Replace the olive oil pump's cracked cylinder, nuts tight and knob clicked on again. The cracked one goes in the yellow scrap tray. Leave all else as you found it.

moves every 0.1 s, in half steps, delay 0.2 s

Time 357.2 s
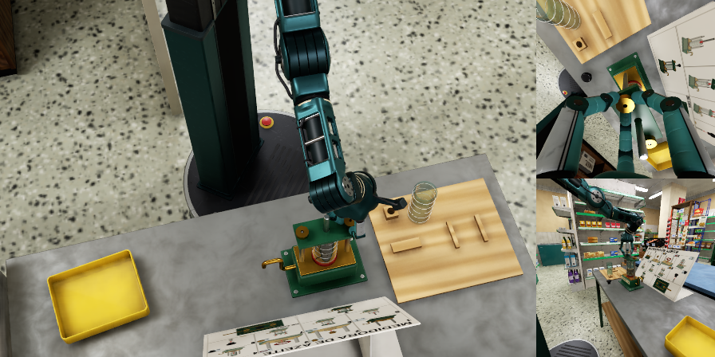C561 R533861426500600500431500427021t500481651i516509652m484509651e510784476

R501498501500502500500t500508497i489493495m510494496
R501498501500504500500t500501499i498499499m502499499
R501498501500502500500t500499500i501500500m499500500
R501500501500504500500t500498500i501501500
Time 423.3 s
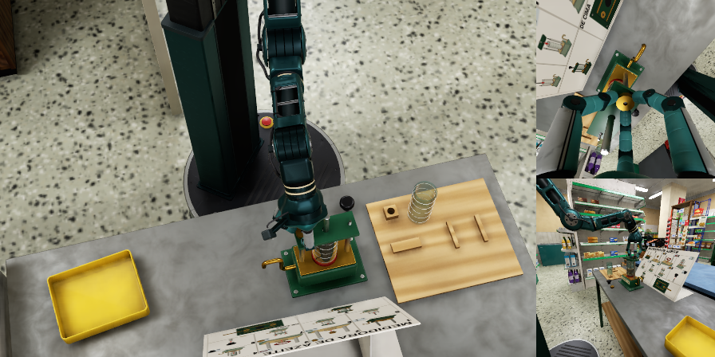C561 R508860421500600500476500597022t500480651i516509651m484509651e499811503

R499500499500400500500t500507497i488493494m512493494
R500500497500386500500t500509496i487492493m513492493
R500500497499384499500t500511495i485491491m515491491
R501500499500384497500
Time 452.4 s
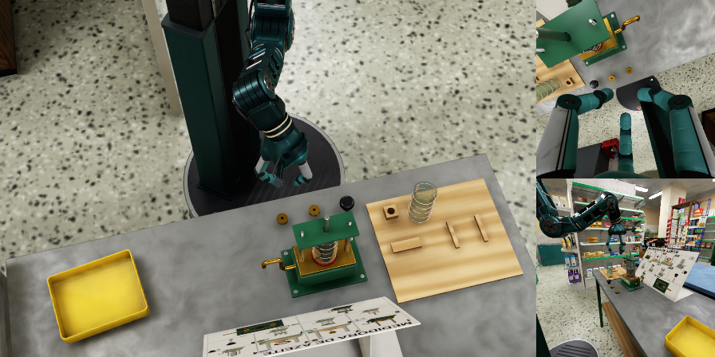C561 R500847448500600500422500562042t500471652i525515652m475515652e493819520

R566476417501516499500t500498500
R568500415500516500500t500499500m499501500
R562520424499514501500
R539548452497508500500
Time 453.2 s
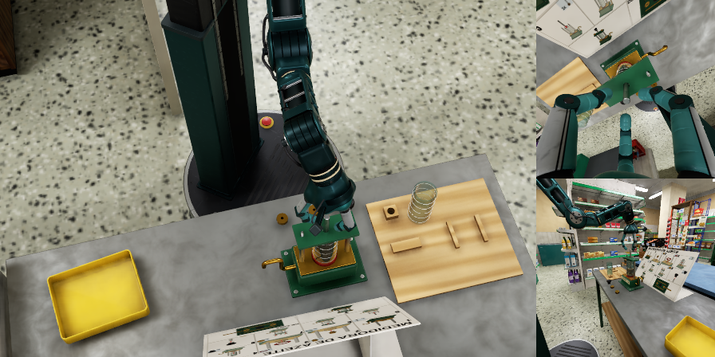C561 R521851423500600501434499575045t500469652i526515652m473516652e502809500

R499532501
R500520500
hold
hold
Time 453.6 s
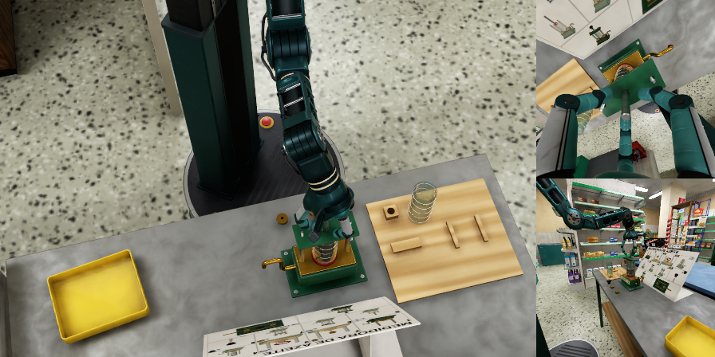C561 R521857424500600501434499575045t500469652i526515652m473516652e502810501

hold
hold
R499498501t500503500i498499500m502499500
Rt500505500i496498500m504498500
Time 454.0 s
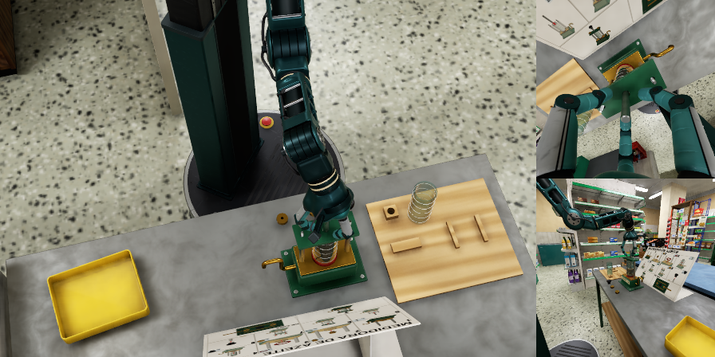C561 R520857423500600500434500575045t500469652i526515652m473516652e502810501

hold
Rt500505500i496498500m504498500
Rt500505500i496498500m504498500
R500500500t500505500i496498500m504498500
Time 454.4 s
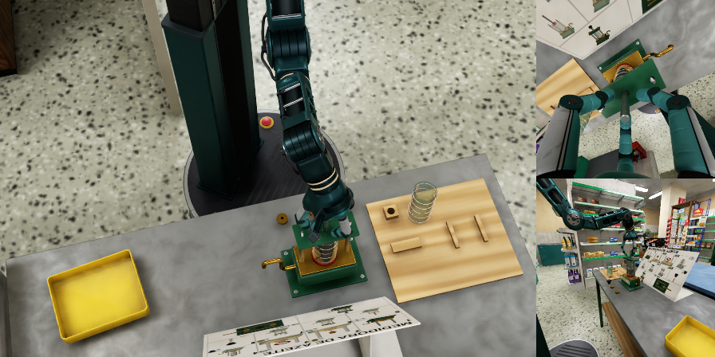C561 R520857424500600500434500575036t500474652i523513652m477513652e502810501

Rt500505500i496498500m504498500
Rt500505500i496498500m504498500
Rt500505500i496498500m504498500
Rt500505500i496498500m504498500
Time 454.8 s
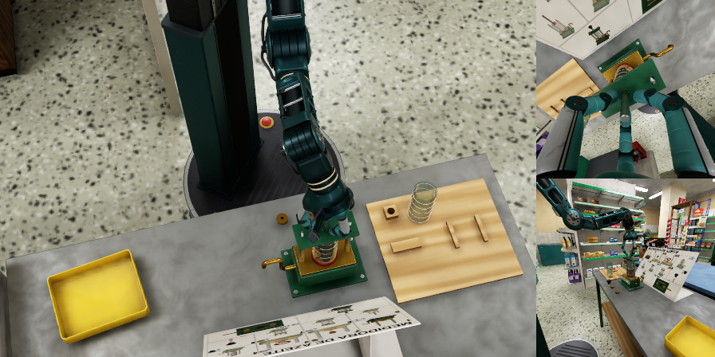C561 R520857424500600500434500575025t500481652i518511652m481511652e502810501

Rt500505500i496498500m504498500
Rt500505500i496498500m504498500
Rt500505500i496498500m504498500
Rt500503500i496498500m504498500
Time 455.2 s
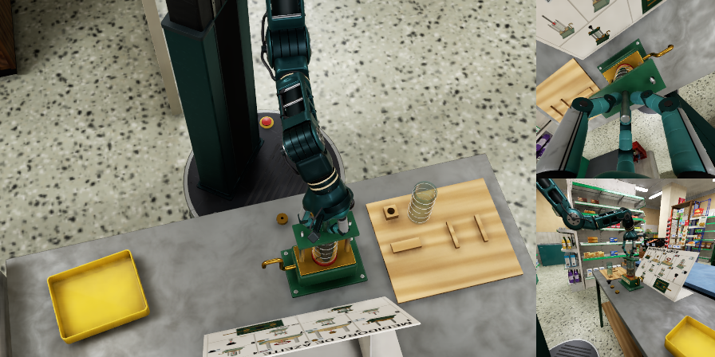C561 R520857424500600500434500575016t500486652i515508652m485509652e502810501

Rt500499500i496498500m504497500
Ri500500499m504497500
Rt500501499i499499499m501500499
Rt500512495i488493493m511493493
Rt500520490i478487486m519489486
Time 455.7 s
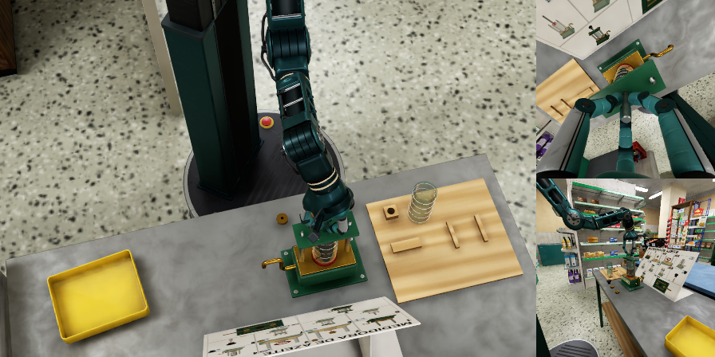C561 R520857424500600500434500575010t500487653i513507652m489506653e502810501

Rt500519489i477486484m521488485
Ri478487485
R500494500m520488486
R500470500
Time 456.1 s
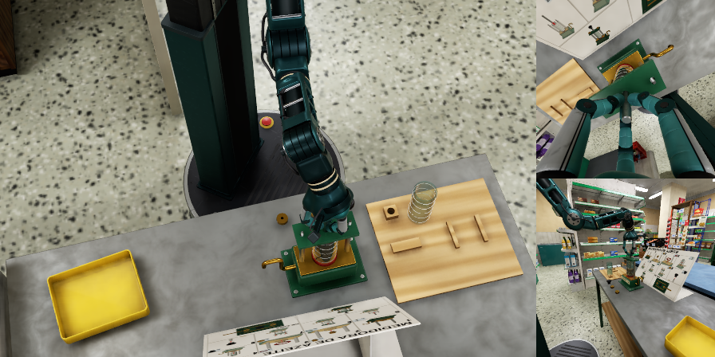C561 R520857424500600500434500575006t500490652i511506652m490505651e502810501

R500444500t500517490i478487485
R500428500
R499428501t500519489i477486484m521487485
R499438501t500521487i474484481m524486482
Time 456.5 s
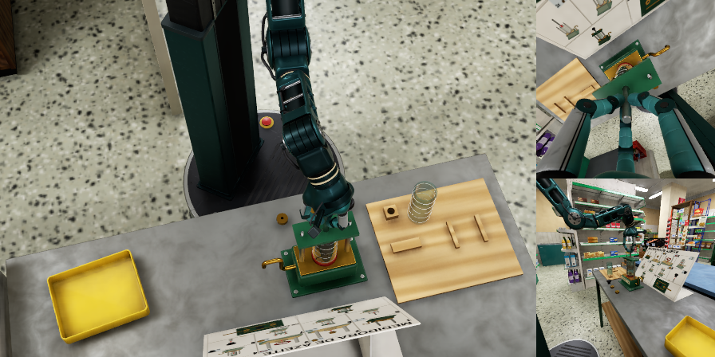C561 R520848423500600500434500575006t500490652i511506652m491505651e502809500

R500450500t500523485i472483478m527485479
R500446500t500524484i471482476m528484477
R499432501m528484478
R483418506i471482477
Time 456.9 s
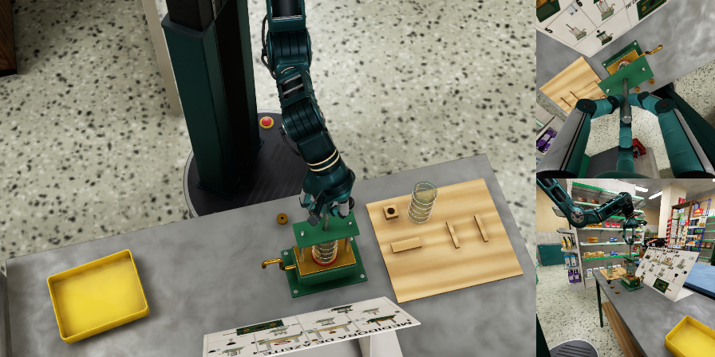C561 R520836424500600500434500575005t500490652i511506652m491505651e502807496

R464418516
R432446527
R404482539
R390506545
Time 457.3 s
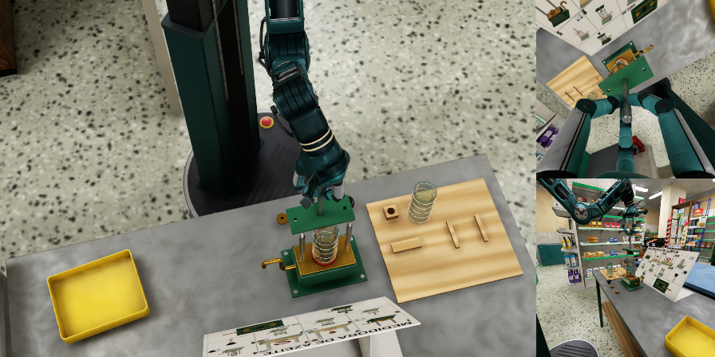C561 R515822426500600500434500575005t500490652i511506652m491505651e501804492

R391514544
R401532539
R412554536i471482476
R433580528
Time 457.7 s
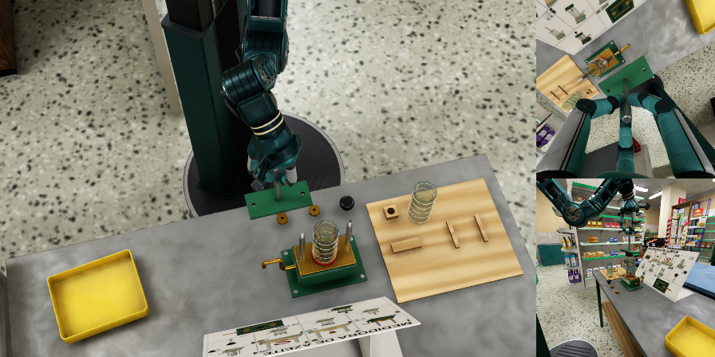C561 R493824434500600500434500575005t500490652i511506652m491505651e490807497

R454596520
R475608512i471482476
R490612505i471482476
R499614501i471482476
